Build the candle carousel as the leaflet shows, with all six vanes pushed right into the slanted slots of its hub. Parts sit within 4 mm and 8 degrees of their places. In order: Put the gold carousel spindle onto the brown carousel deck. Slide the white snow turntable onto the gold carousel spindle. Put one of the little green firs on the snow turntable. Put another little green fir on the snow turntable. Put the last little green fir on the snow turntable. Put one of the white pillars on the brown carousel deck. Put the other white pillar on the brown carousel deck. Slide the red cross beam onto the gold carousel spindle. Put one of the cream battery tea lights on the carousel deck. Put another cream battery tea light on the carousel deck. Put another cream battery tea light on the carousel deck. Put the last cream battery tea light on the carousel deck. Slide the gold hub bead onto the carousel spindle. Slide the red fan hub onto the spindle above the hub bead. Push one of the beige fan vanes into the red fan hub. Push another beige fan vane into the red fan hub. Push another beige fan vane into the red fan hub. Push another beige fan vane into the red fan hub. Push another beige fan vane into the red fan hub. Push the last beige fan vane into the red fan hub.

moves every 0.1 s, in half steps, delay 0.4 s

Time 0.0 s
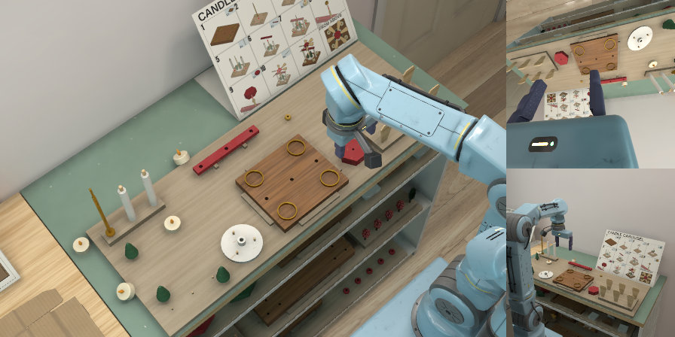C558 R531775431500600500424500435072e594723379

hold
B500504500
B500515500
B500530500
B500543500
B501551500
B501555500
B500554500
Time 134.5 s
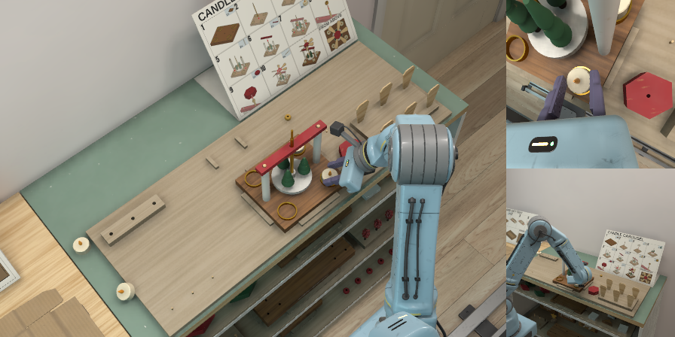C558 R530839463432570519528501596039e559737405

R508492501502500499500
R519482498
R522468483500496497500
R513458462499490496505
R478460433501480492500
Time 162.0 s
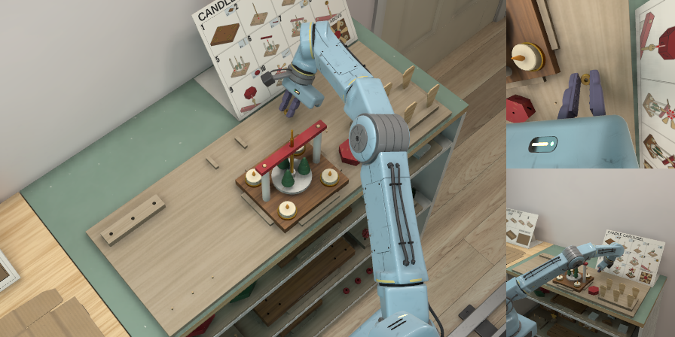C558 R505835504461587468436500577015e552780444

R504408424
R505408425
R505408425
R502420428498498501500
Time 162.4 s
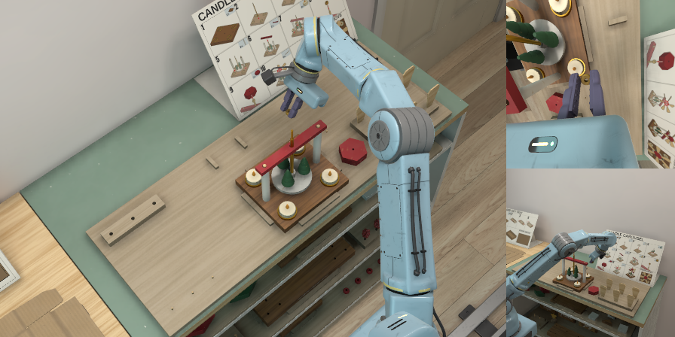C558 R505816488462587469436499577015e558759430

R500436439
R502472460
R501506484
R500516497
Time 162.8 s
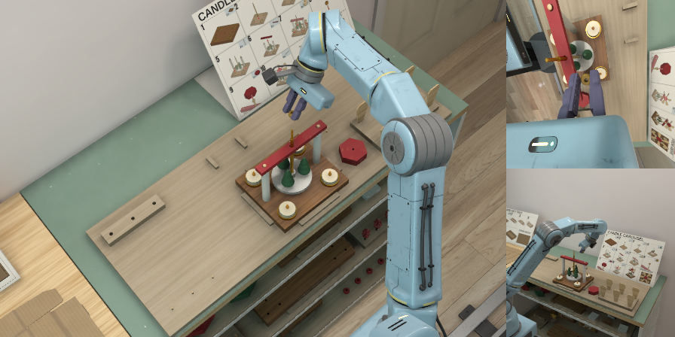C558 R506798474462587469436500577015e560743414

hold
hold
hold
hold
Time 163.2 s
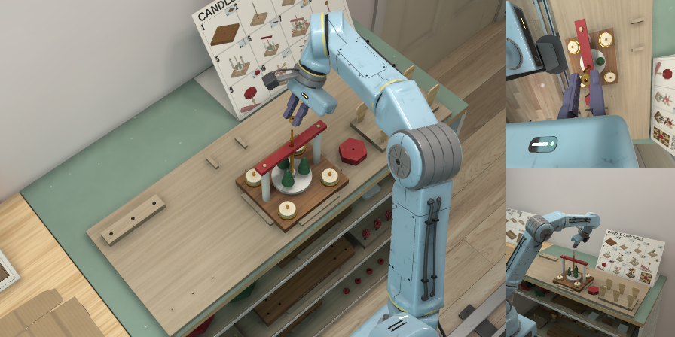C558 R506789462462587468436500577015e560738405

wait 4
R498504494499500493500
R497508490499500488500
R496510488500500490500
R498512491499500493500
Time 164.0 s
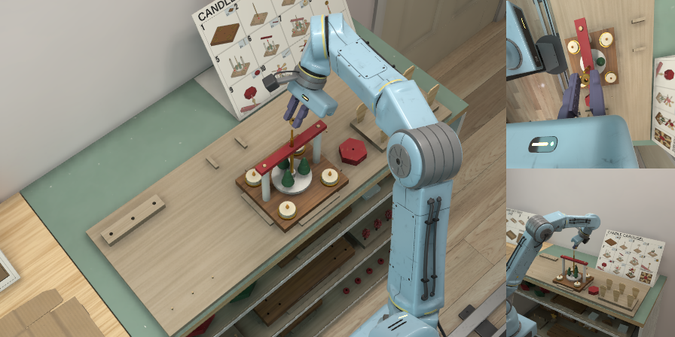C558 R506789462462587468436500577015e560737405

hold
hold
hold
hold
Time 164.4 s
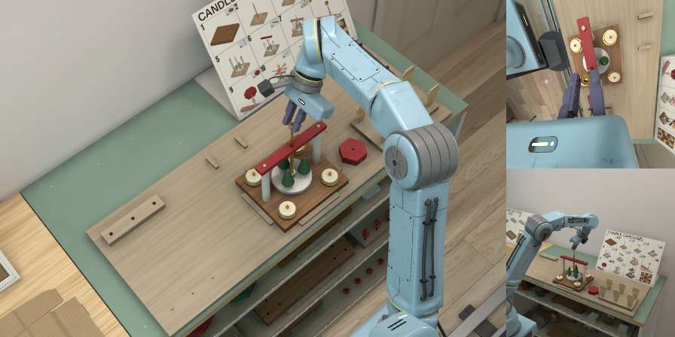C558 R506791460467589467436504577015e559737404

R500502500
R500506500e506502505
R498508501
R500508500
R499508498
R500512500
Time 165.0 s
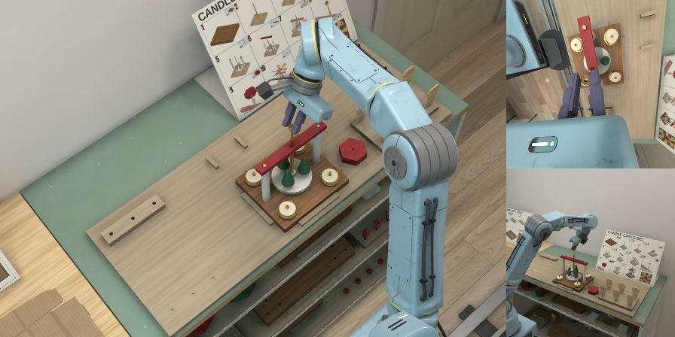C558 R506792460468589467436505576015e558737404

R498512501
R500510500
R500514500
R501516502
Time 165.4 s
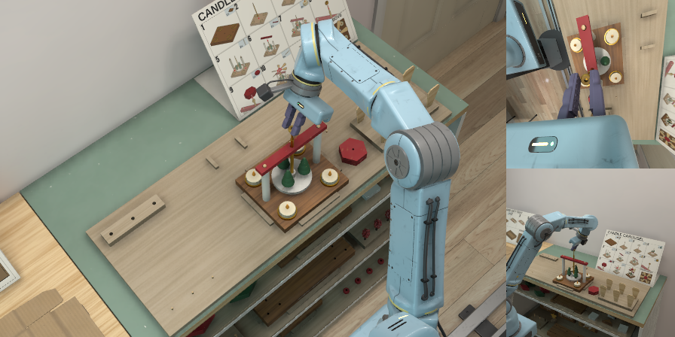C558 R506794460468589467436505576015e559737405

R500496500
R500490500
hold
hold
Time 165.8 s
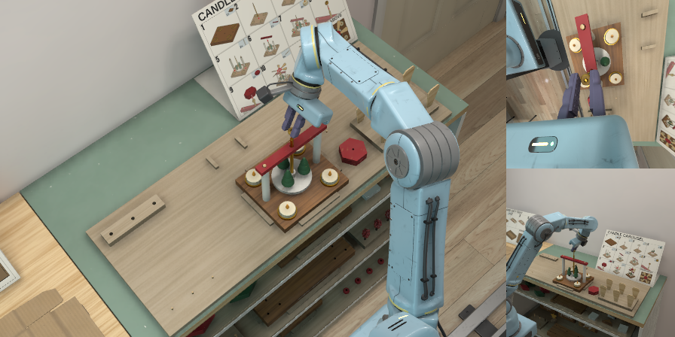C558 R506795460468589467436505576015e559737405

hold
hold
R500500500500500500511
hold
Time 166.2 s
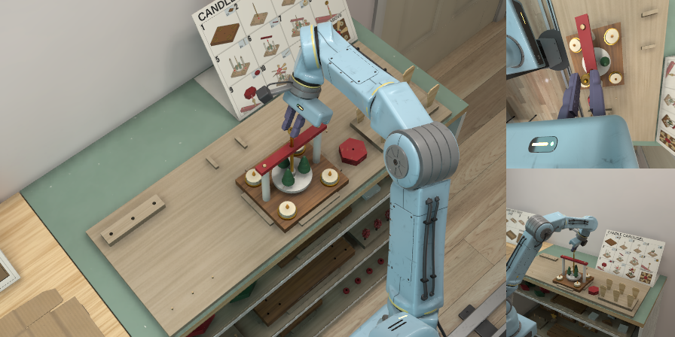C558 R505795460468589467436505576015e559737405

hold
hold
hold
hold
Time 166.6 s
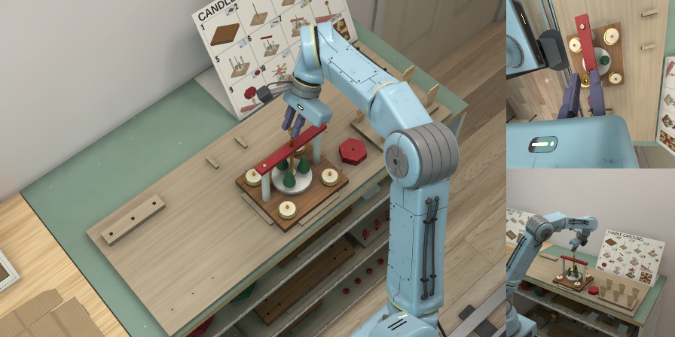C558 R506795460468589467436505576018e559737405

R503490508
R508478514500498500500
R518474516500486500500
R528480513501470502540
R537498509501454502540
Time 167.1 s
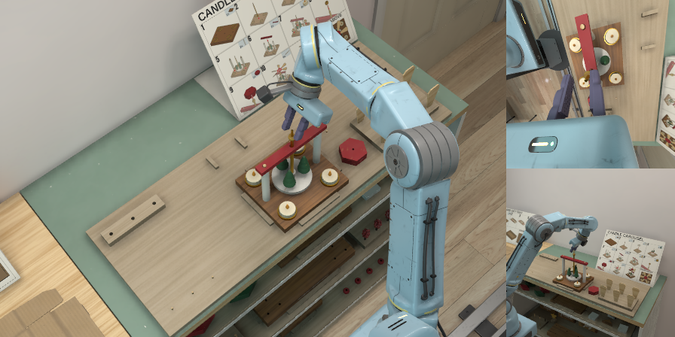C558 R506795460468589467436505576026e559737405

R541518504500442503540
R541528504501436504534
R542528505502434503500
R542526505502434503500
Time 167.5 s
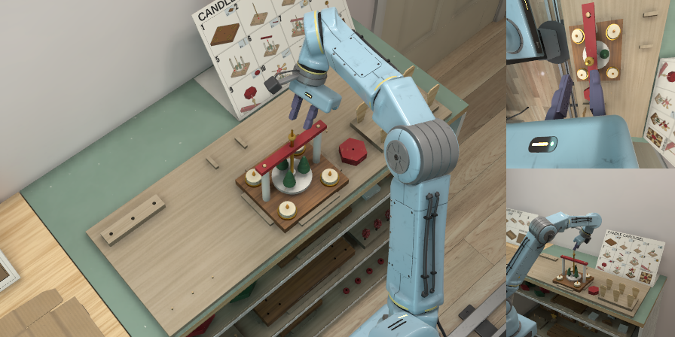C558 R511790463473589463424504565033e560739408

R542528505502434503500e512516519
R544528504502434503500e514512515
R542526505502436503500
R541526506502436503500
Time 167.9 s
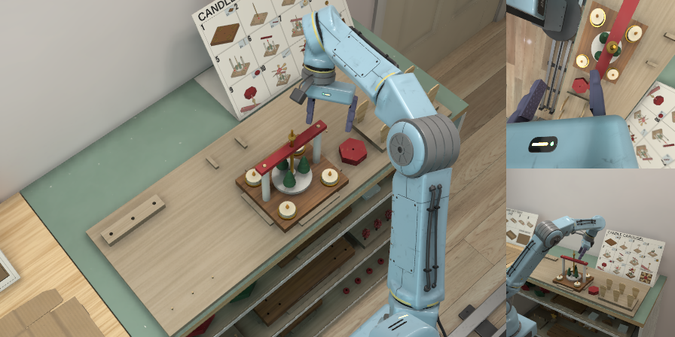C558 R519795464488589456404501528072e562744414

R542528508501436502500
R545526508501436502500
R542526508502436503500
R542526508502436503500e521492488
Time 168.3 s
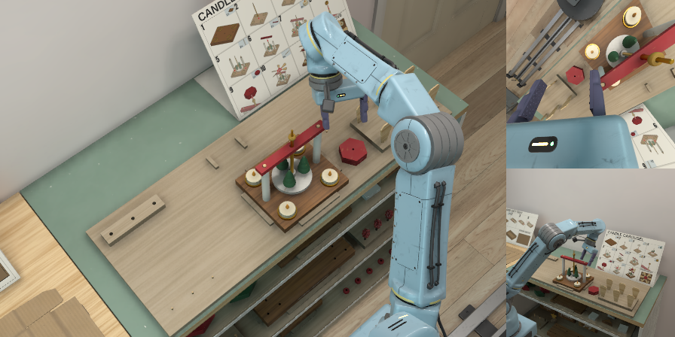C558 R529801465510590457404498473072e565746417

R540526509502434503500e526492488
R541526511502436503500e526490485
R539526510502436503500e525490480
R533530510502434503500e528492481
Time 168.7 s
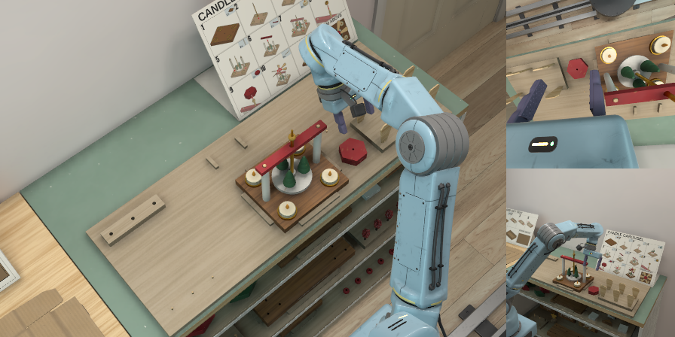C558 R539807467527591468428496430072e567745416

R527532509502436503500
R522534508502438503500
R516538508502438503500
R508542507504436505500e534502491
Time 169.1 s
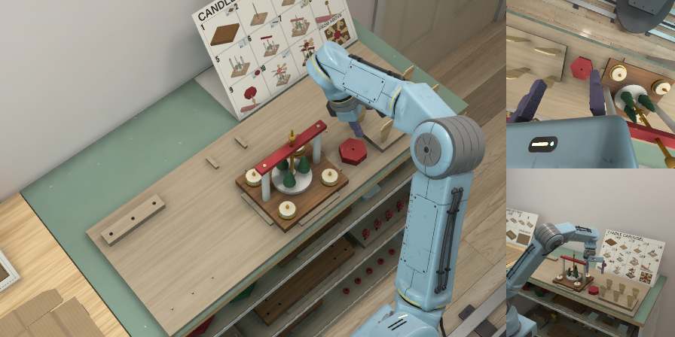C558 R547814469536592485471496404072e572744413

R502544506502436506500e538506496
R501548504501440504500e534508499
R498550504502446503500e531512504
R500546503501464502500e523516510
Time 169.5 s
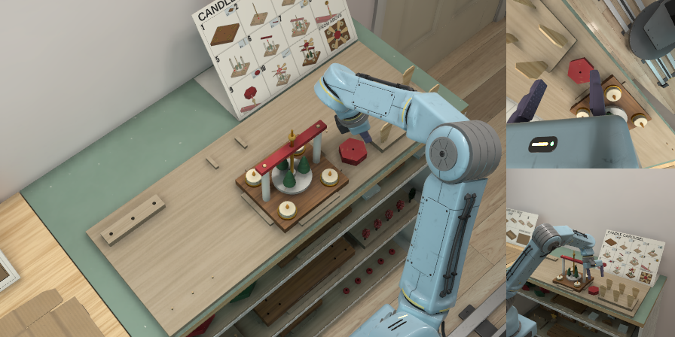C558 R551822471536593505520497402072e578742409

R500540503501484502500
R498524501
hold
R500500500500500500500
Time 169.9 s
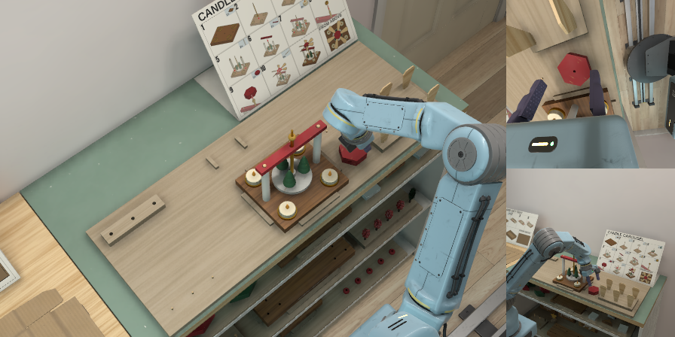C558 R551832472528594520560500420072e586744409

hold
hold
hold
hold
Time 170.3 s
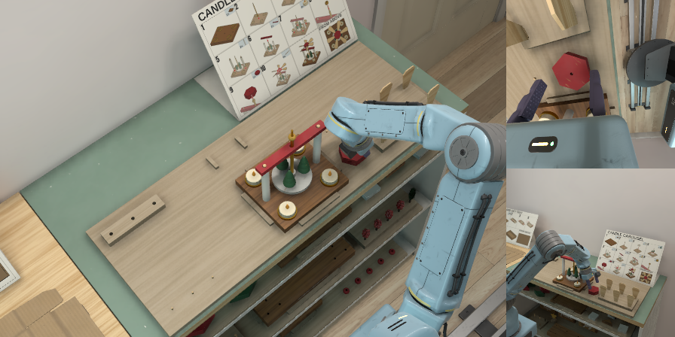C558 R551836472526594522563500422072e587746411

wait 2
R500516500500498500500
R498534501500496500500
R497540502500496500500
R497536502
R495524504
R498514504
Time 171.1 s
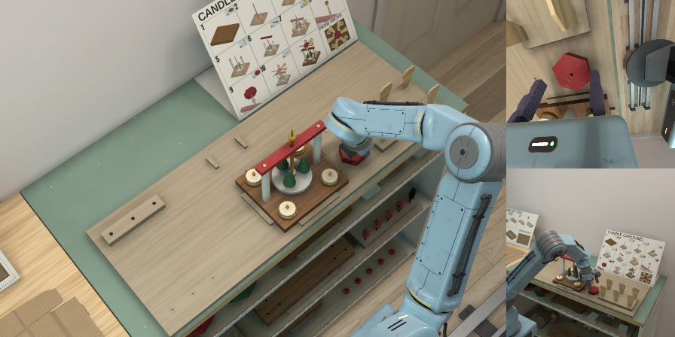C558 R551838472526594522563500423072e587747412

hold
hold
R498500501500500500460
R498500501500500500460
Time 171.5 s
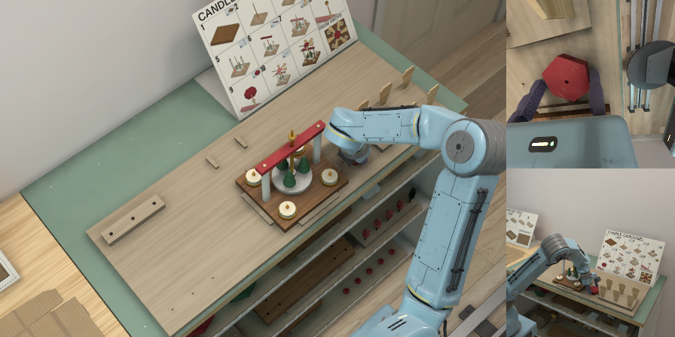C558 R550845472526594522565500424072e587751416

R500500500500500500460
R499500498500500500460
R500500500500500500490
R500500500500500500490
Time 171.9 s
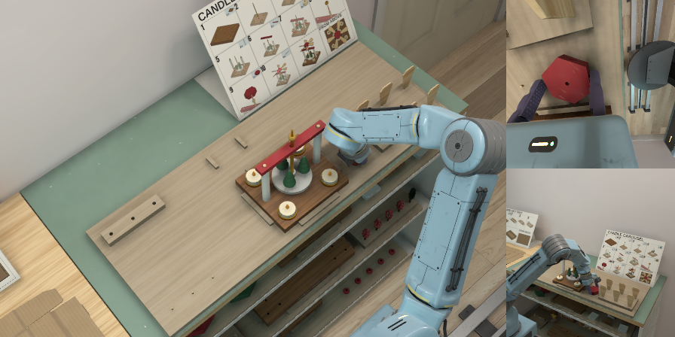C558 R550846473526594522565500424072e587751417

R500500500500500500490
R500500500
hold
hold
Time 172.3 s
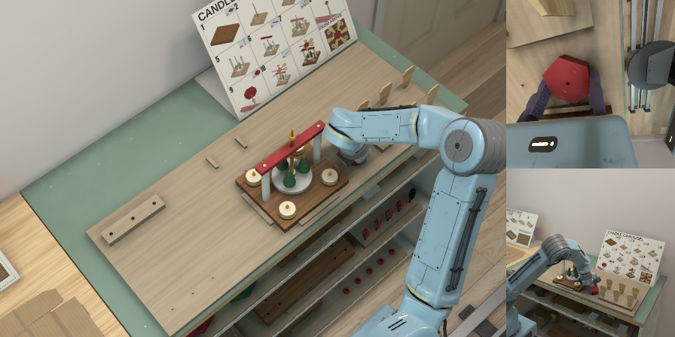C558 R550846473526594522565500424059e587751417

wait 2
R500480500e504494492
R498458501500498500500e502484480
R494434505500496500500e497474470
R487414513500492500500e490470465
R482398519500488500500e486468465
R478390524500484500500e483472468
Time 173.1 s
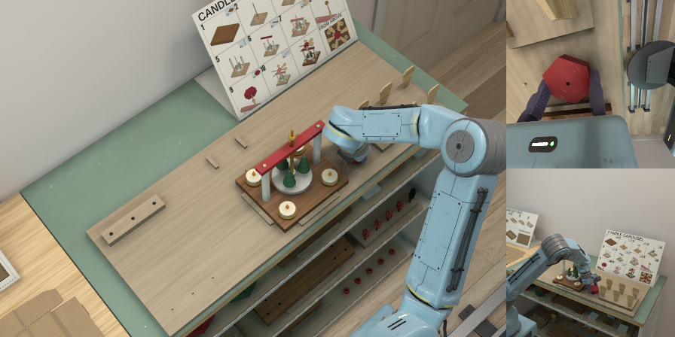C558 R550843473526594522565500424059e587751416

R477386526500484500500e481476472
R476384524500484500500e477480477
R472386522500482500500e473482485
R464390518500482500500e468488492
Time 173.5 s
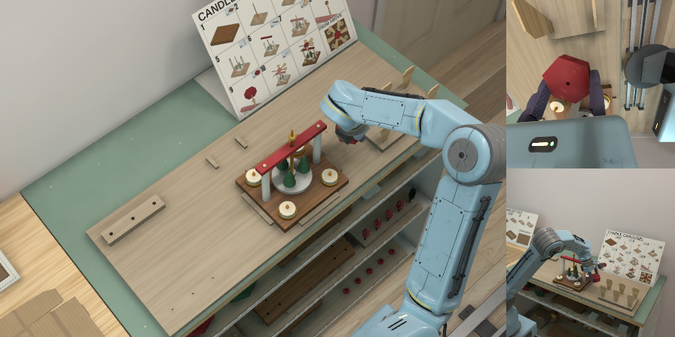C558 R547823476524594524570500429059e585744409

R442404507500482500500
R417424491500480500500
R399456475499480498500
R392480462500482500500
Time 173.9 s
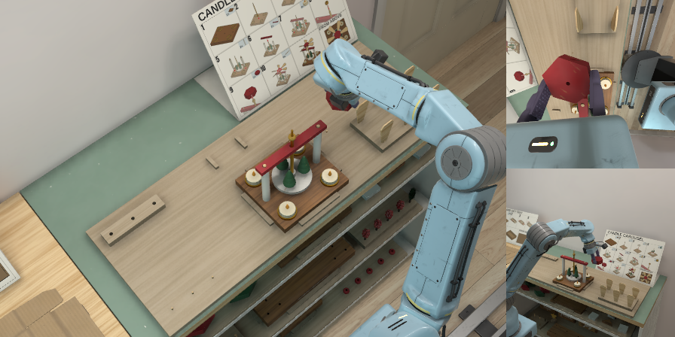C558 R542801481521594527578500438059e581739404

R394496448500482500500e464496500
R410500433500482500500e477490490
R446506418500484500500e496478462
R480510412500486500500e513472442
